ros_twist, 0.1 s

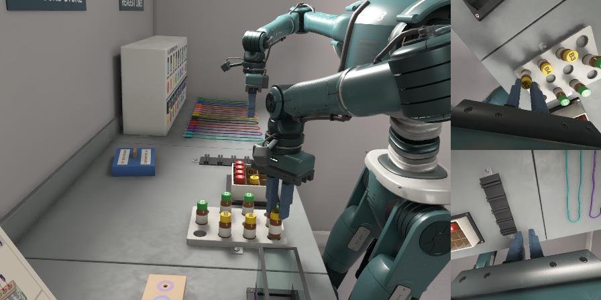R 344 -266 138, -1 0 -100, -1 -100 0, 13. L 309 242 74, -1 0 -100, 71 -71 0, 20. Base. Camera 414 942 426, 0 -95 -32, -100 -2 5

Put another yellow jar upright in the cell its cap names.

right_twist: {linear: {x: 0.000, y: 0.000, z: 0.000}, angular: {x: 0.00, y: 0.00, z: 0.00}}
right_gripper: {position: 0.013}
left_twist: {linear: {x: 0.009, y: -0.023, z: 0.179}, angular: {x: 0.00, y: 0.00, z: 0.00}}
left_gripper: {position: 0.000}
cmd_vel: {linear: {x: 0.000, y: 0.000}, angular: {z: 0.00}}
